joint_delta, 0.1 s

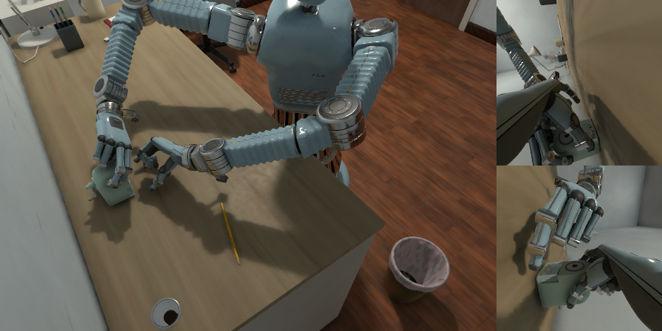R joints -54 93 48 106 34 18 8, 564 -443 829, 68 -34 -65, 61 75 24, 63, tips 16 45 129, 26 124 128, 7 125 127, -9 64 58, -22 62 51. L joints 109 13 -92 73 -9 15 31, 502 -382 783, 61 -61 -50, 71 70 2, 61, tips 16 -31 127, 16 -147 127, 7 -69 81, -9 -63 72, -20 -60 63. Torso joints 174. Camera 1003 56 1487, -62 -18 -77, -21 98 -6

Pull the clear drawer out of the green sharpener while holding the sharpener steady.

R500503497497498507500485t500517500i499484499m500484497r500500500l500500500 L499497500495500501499501t499500500i500500500m500500500r500500500l501500499
